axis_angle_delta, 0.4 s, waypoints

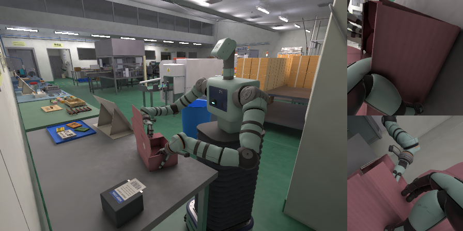R 495 -116 89, 16 48 -86, -7 88 47, 53, tips 13 6 105, 18 72 106, 4 71 106. L 505 107 23, 51 4 -86, -9 100 0, 35, tips 13 -15 105, 18 -63 105, 3 -62 105. Base. Camera 701 859 545, -34 -89 -31, -93 36 -1

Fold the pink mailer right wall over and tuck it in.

right position: 0.0 0.5 0.1; rotation: -0.99 -0.12 0.00 2.1; gripper: 3.0; thumb: 0.0 0.8 0.0; index: -0.1 -0.6 0.0; middle: 0.0 -0.3 0.0
left position: 0.1 0.1 -0.8; rotation: 0.25 -0.96 0.11 1.4; gripper: 3.4; thumb: 0.0 0.0 0.0; index: 0.0 0.1 0.0; middle: 0.0 0.0 0.0
base: 0.0 0.0 0.0
